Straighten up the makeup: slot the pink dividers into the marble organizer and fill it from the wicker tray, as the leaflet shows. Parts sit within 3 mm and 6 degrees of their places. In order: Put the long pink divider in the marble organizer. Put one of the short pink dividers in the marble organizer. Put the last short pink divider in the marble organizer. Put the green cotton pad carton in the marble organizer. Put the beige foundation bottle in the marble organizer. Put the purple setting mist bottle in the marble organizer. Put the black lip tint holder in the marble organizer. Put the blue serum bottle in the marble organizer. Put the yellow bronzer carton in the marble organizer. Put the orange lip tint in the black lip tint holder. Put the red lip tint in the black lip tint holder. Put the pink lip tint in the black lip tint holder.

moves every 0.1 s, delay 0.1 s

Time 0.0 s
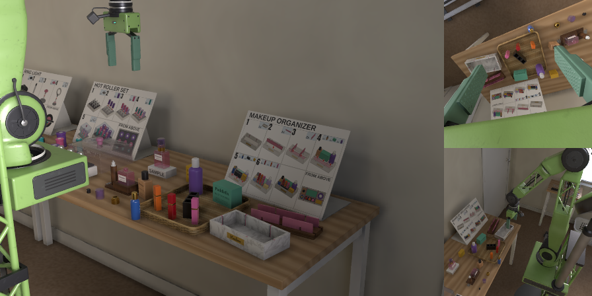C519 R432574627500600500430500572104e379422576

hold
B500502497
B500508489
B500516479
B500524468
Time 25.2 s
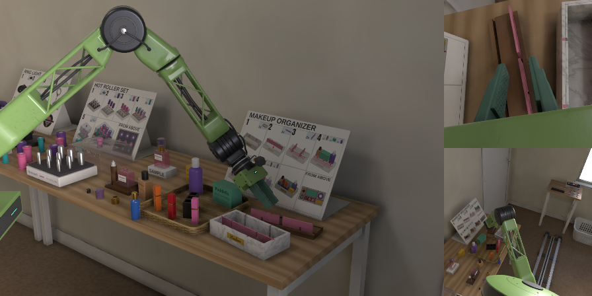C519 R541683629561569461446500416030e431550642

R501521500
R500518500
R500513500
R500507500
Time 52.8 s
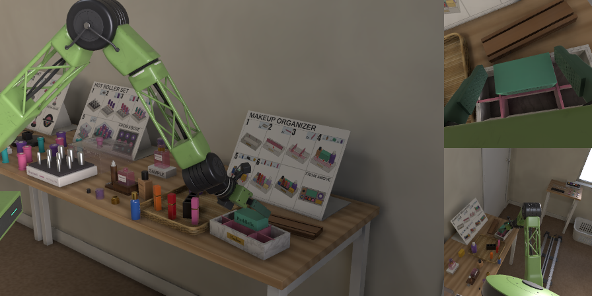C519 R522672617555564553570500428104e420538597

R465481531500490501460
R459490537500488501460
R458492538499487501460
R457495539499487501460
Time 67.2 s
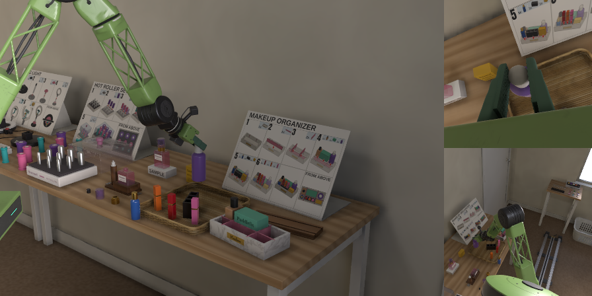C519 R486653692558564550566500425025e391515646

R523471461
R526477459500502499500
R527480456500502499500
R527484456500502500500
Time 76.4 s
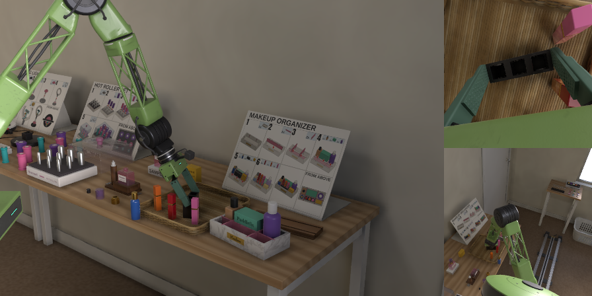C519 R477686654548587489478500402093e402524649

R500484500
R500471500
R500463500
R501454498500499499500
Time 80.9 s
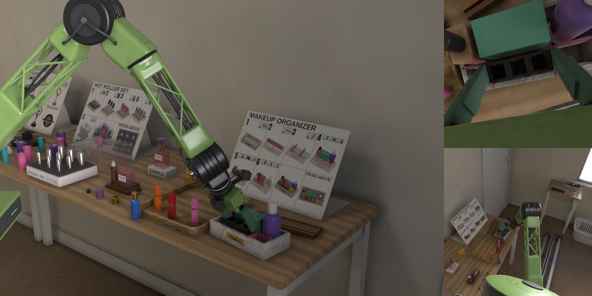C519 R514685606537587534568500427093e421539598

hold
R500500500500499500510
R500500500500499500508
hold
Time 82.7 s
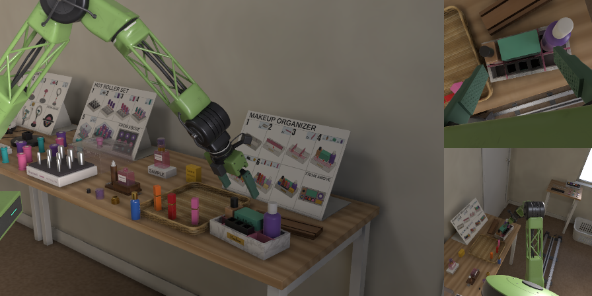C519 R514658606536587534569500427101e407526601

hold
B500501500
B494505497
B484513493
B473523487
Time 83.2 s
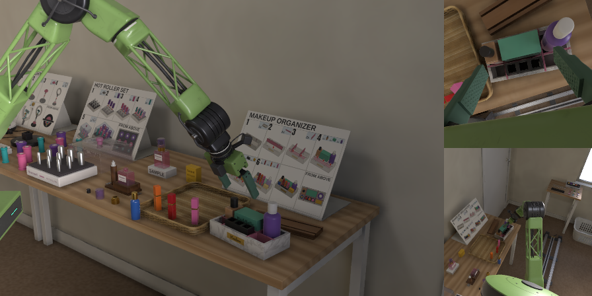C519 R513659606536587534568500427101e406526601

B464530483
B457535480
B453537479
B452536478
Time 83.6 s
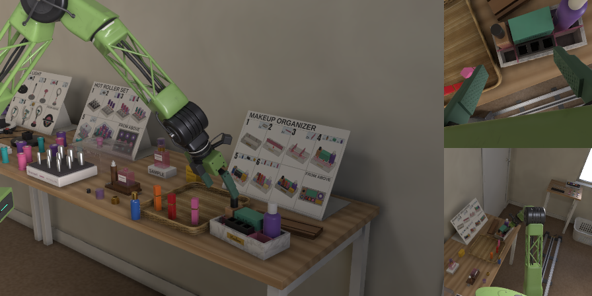C519 R495658607538587532564500423101e385526609

B455533479
B461528482
B469521487
B480513491
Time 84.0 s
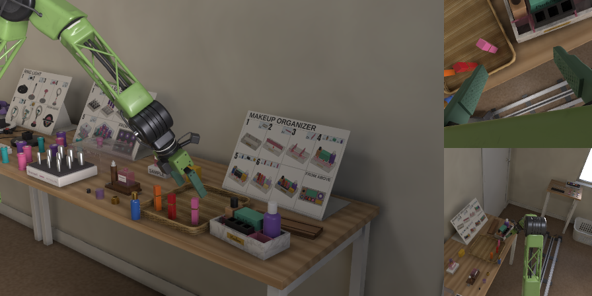C519 R475658609540587529560500420101e367526616

B492506496
hold
hold
hold
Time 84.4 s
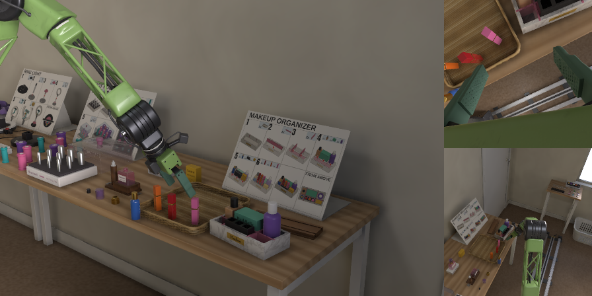C519 R472659609540587529559500419101e365526617

hold
hold
hold
R495500505501500499500
R489500512502499498500
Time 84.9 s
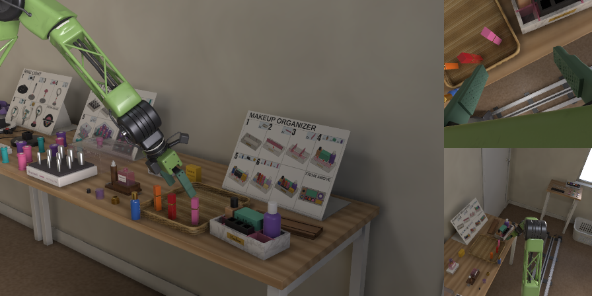C519 R472658609541587529559500419101e364525617

R481499522503498496500
R474500531504498494460
R467500537506498493460
R464501540507497492460
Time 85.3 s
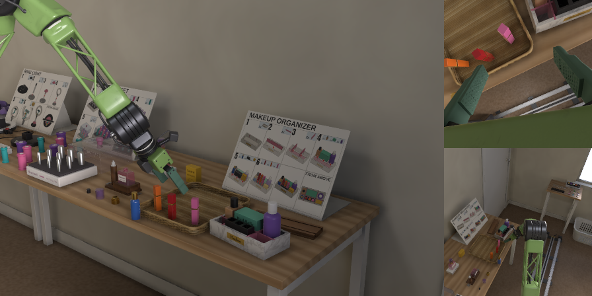C519 R462658620546582534561499421093e358520621

R463503541507497492460
R463505541506497492470
R465507540506497493500
R467509537506497493500
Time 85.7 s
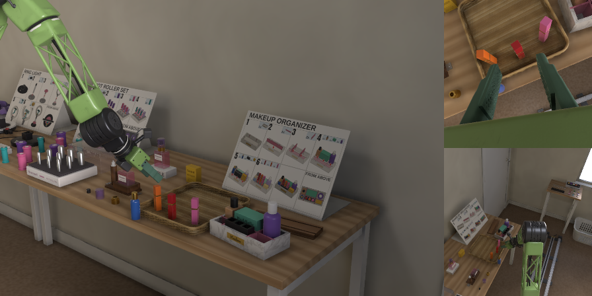C519 R447660637554572543564499423044e353516626

R473513530506498495500
R480515522505498496500
R488514513
R494511506
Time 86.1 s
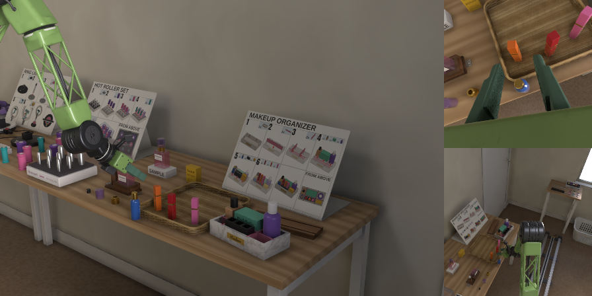C519 R436666649557565550566500425044e357518628

R498506502
R500503501
hold
hold
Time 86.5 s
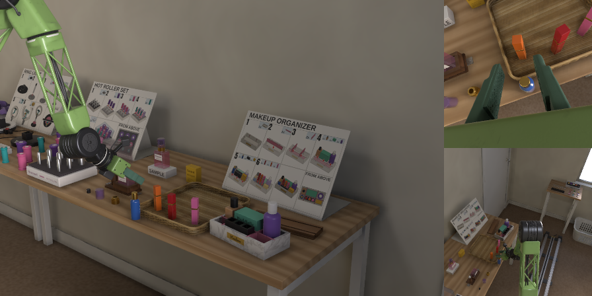C519 R435668650557565550566500425044e358519628

R500505499
R501511499500500499500
R501518500
R500522500
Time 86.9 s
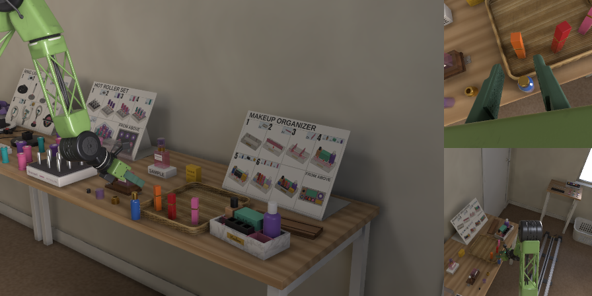C519 R436672650558564550566499425044e362522627

R500521500
R501518500
R500512500
R500508500
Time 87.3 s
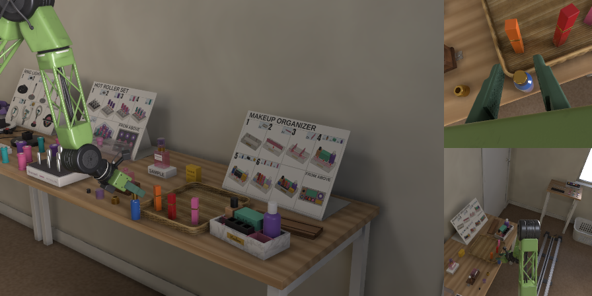C519 R436679650558564550566500425044e368527625

hold
hold
R500500500501500500460
R500500500501500500460
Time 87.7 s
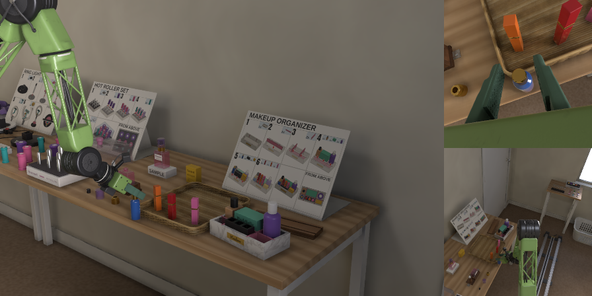C519 R436680650558564551566500425041e370528625

R500500500500500500460
R500500500
hold
hold
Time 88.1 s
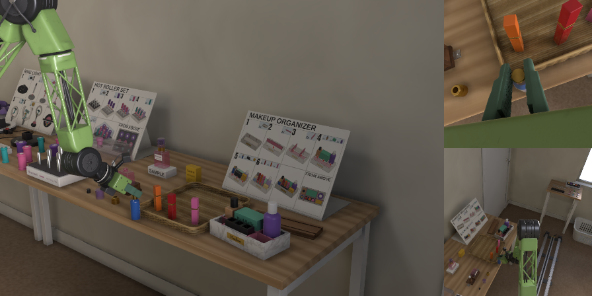C519 R436680650558564551566500425018e370528625

hold
hold
R500492500
R501483500
R503469499
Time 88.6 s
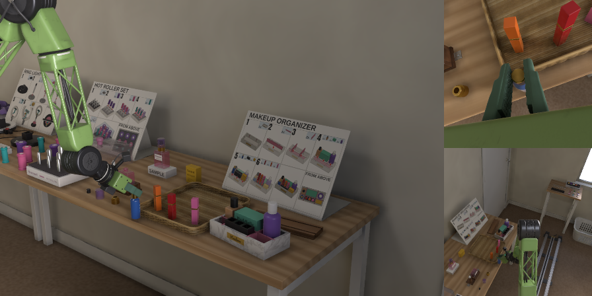C519 R436677650558564551566500425017e367526625

R509460496
R520456491500501500500
R533460487500502500500
R543469483500503500500
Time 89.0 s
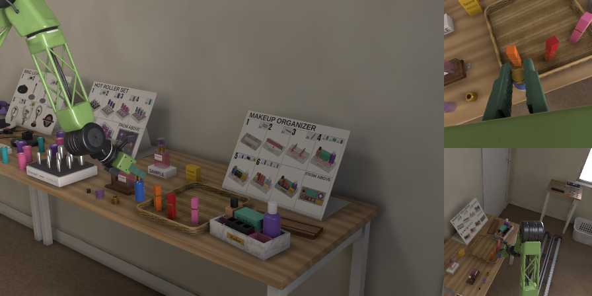C519 R444660647558564550565500424017e355517628

R548476481500504500500
R551484480500504500500
R552488479500503499500
R553493478500503499500
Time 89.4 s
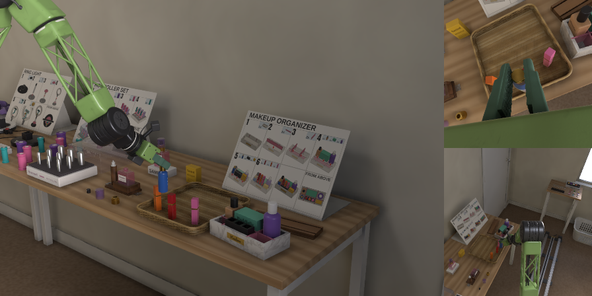C519 R465652638560564547562500421017e359520625

R553498479500504499500
R554503479500504499500
R553507478500504499500
R551513479500504500500
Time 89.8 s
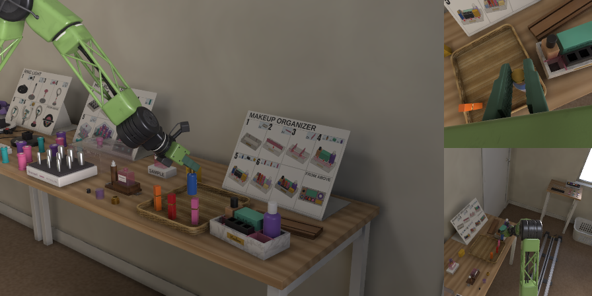C519 R488653629562564544558500418017e370529621

R546517481500503499500
R536522485500503499500
R525525489
R514521495
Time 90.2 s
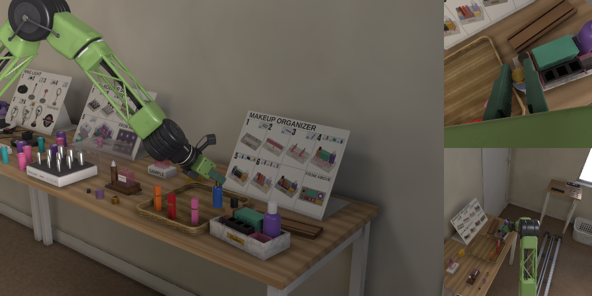C519 R504661622564564542555500416017e382541618

R506516497
hold
R499503500
hold
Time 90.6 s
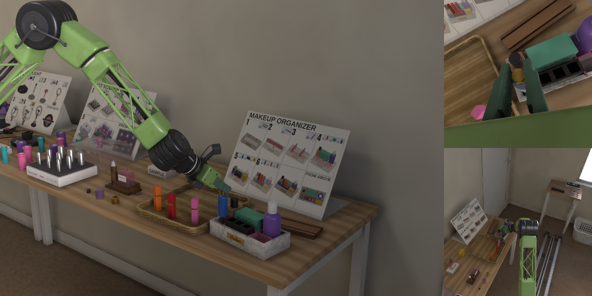C519 R505665621564564542554500416017e385544617

hold
R500504500
R500508499
R500515499
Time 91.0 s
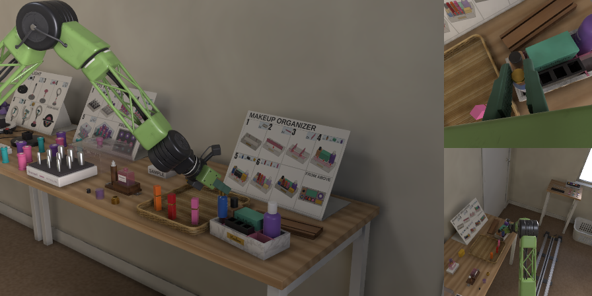C519 R505667621564564542554500416017e385545617

R499518500
R500519500
R500517500
R500515500
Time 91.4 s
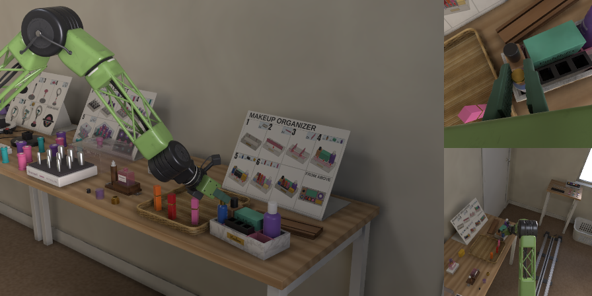C519 R505674621564564542555500416017e388548616

R500512500
R499507500
R499504500
hold
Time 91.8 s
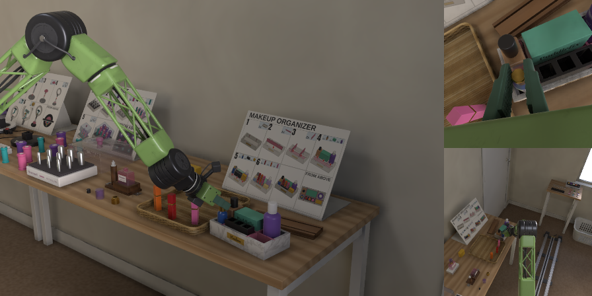C519 R505678621565564542554500416017e391551615

hold
hold
R500500500500500500512
hold
hold
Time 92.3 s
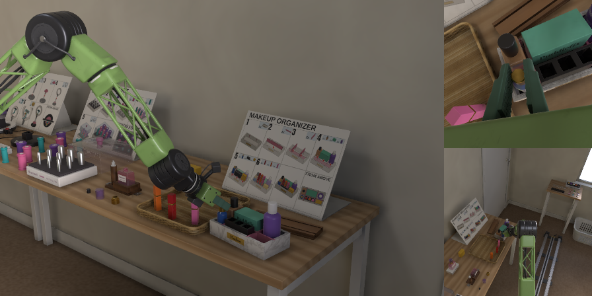C519 R505678621564564542554500416025e391551615

hold
hold
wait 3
R500493500
R500484502
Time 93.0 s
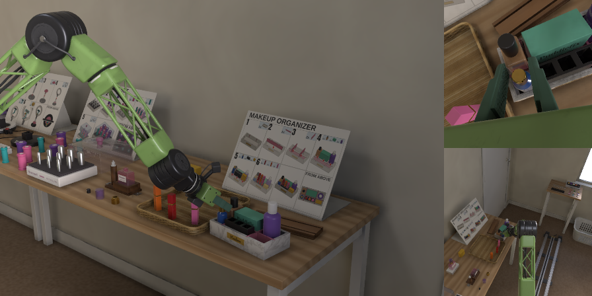C519 R505678621564564542554500416030e390551615

R497475511
R494472523501499500500
R490476538501497499500
R487484549501496499540
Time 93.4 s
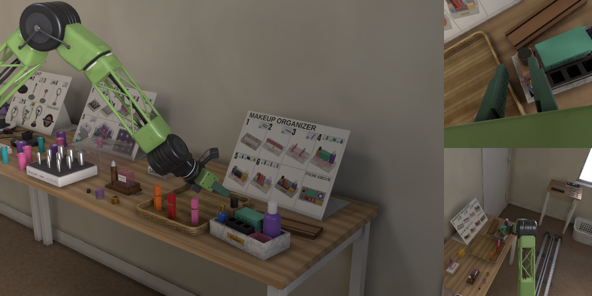C519 R503667631564563544556500417030e385543621

R486491555500496499540
R485493555500497499540
R485495555501497500540
R485496555501496500540
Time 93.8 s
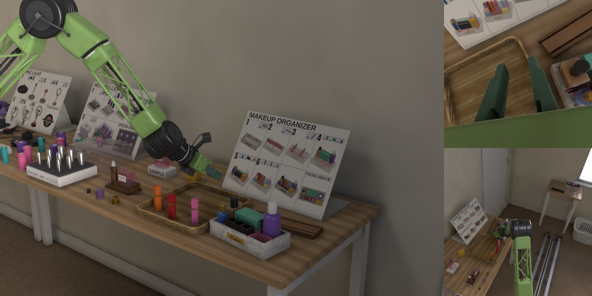C519 R497664651563562546559500420032e382538631

R486498555501495499540
R485500555501496499528
R485500555501496499500
R485500555501496499500
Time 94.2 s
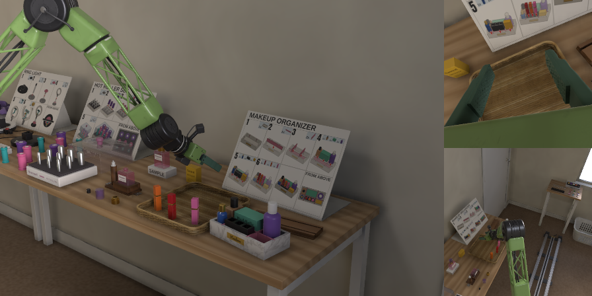C519 R491663675561561551564500423078e380535644

R486503555501496500500
R485505555501496500500
R485505555500496499500
R485507554500496499500
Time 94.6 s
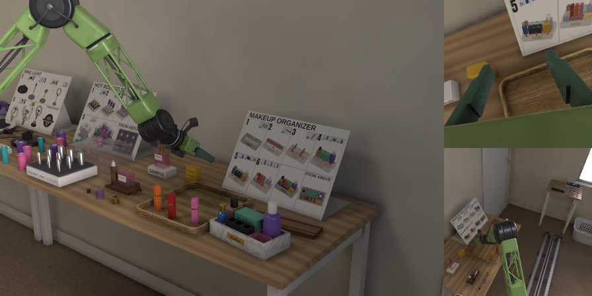C519 R485664699558560555568500427078e379534657

R485510553501496500500
R487513549501497500500
R489515541501497499500
R492516531
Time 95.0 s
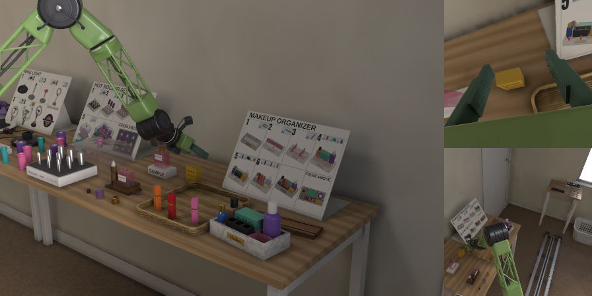C519 R478670723556559558572500431078e380537673

R495516518
R497512509500499500500
R499506502
hold
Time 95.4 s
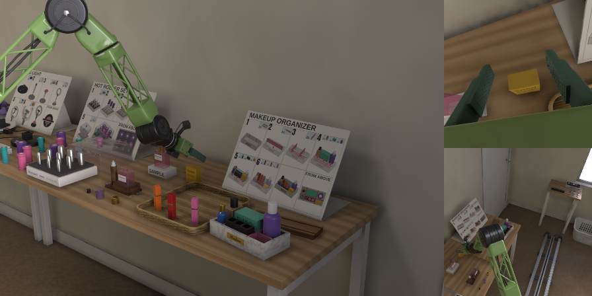C519 R477675728555559559573500432078e382540677

hold
hold
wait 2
R499506499
R499512499500499500500
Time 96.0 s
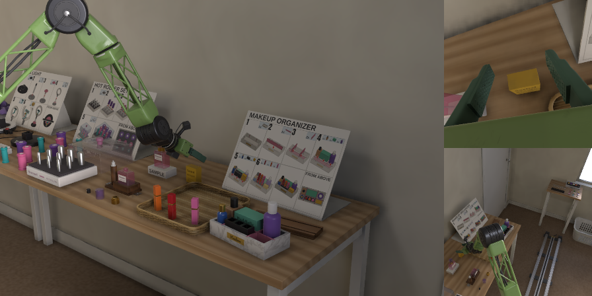C519 R477676728555559559573500432078e383540677

R499517499
R500517500
R500513500
R500508500
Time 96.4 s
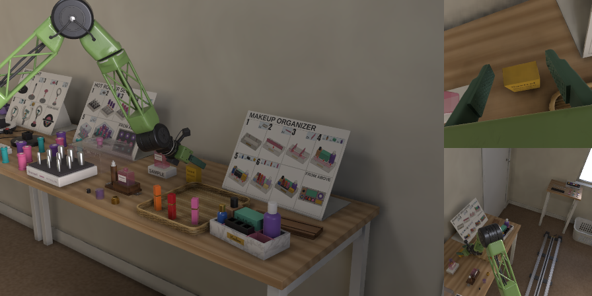C519 R477682727555559560574500432078e387544678

R500504500
hold
R500500500
R500499500500500500469
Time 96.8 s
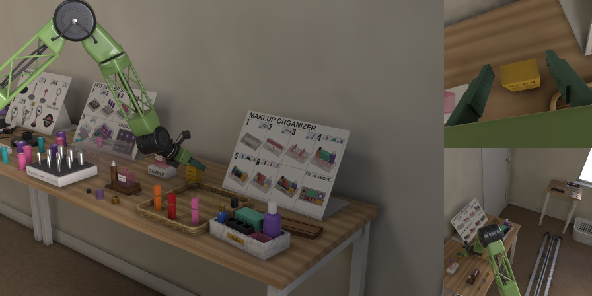C519 R477683727555559560574500432078e387545678

R500500500
hold
hold
hold
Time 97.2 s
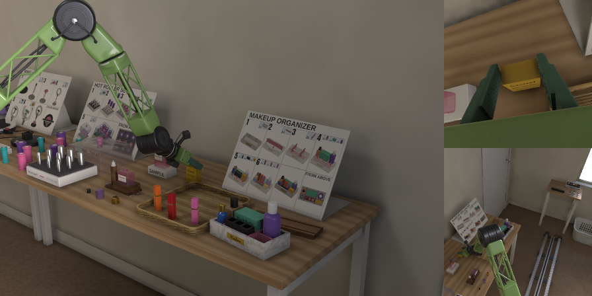C519 R477683727555559560574500432052e387545678

hold
R500500500500500500494
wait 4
R500492499
R501483498
R502470494
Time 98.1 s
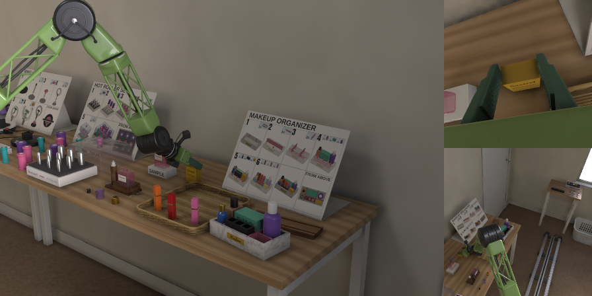C519 R477681727555559560574500432051e385543677

R504461490
R507454482
R510454475
R513458468500501500500
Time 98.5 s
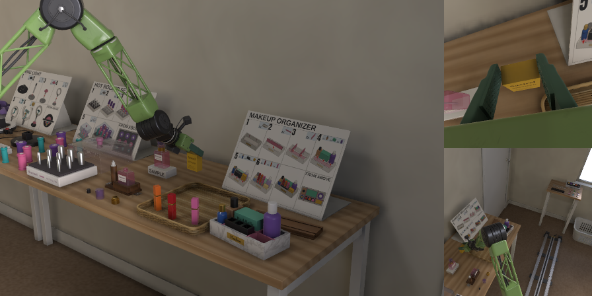C519 R479665721555559560574500432051e376533670

R515462462
R517468459
R517473456500501500500
R518476455
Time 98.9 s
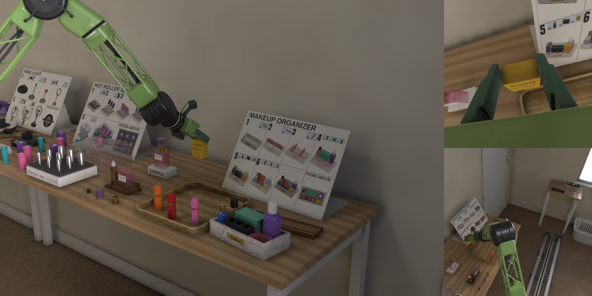C519 R485649705555559559573500432051e371527659

R519478453500501500500
R520481452
R520484451501501500500
R520487450
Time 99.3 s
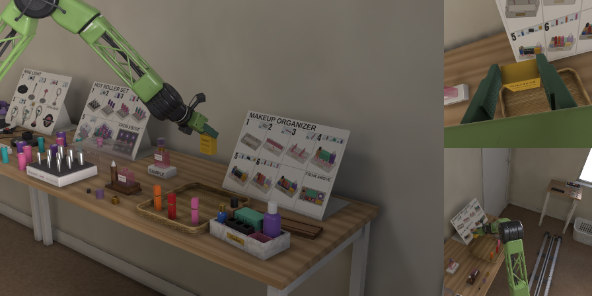C519 R493640685556559558572500431051e371527647

R520489450500501500500
R520491450
R520493449500502499500
R520495448
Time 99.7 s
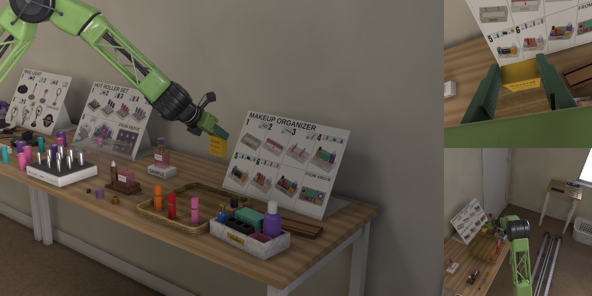C519 R501636666556559558572500430051e373529639

R520496449500501500500
R521498449500501500500
R521500449
R520502449500501500500
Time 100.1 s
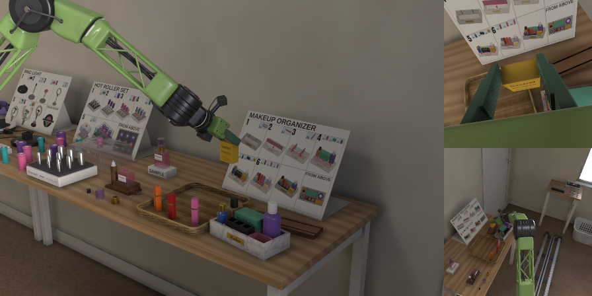C519 R511634641557559557570500429051e379537624

R520504449500502500500
R520506450
R520509450
R520512450500501499500
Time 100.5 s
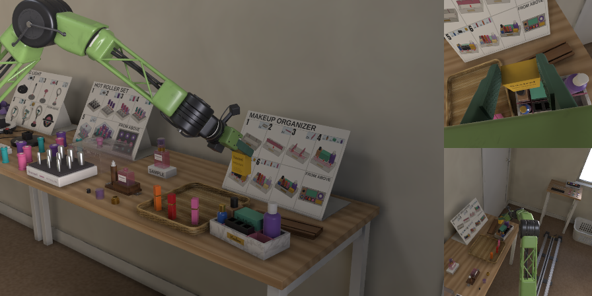C519 R519636619558559556569501428051e385546611

R520516451
R518522454
R516530460500501500500
R511539472
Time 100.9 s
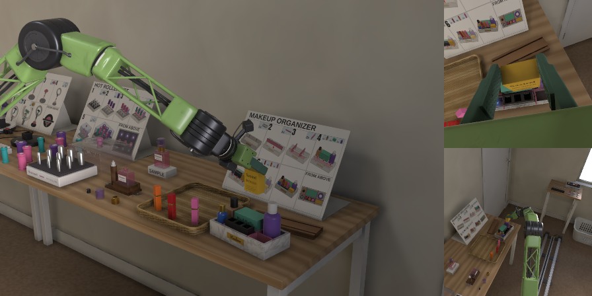C519 R527644598559559556569500427051e393561599

R506544485
R503542494
R500535498
R499524500
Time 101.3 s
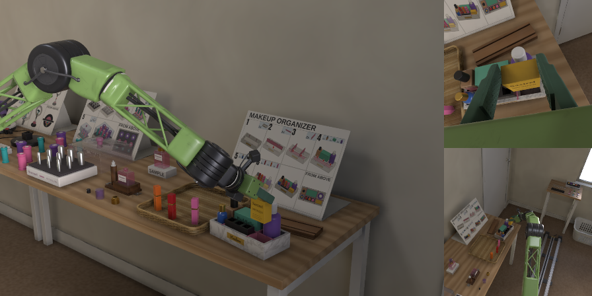C519 R530660592559559556568500427051e398569595

R499516500
R500509500
hold
hold
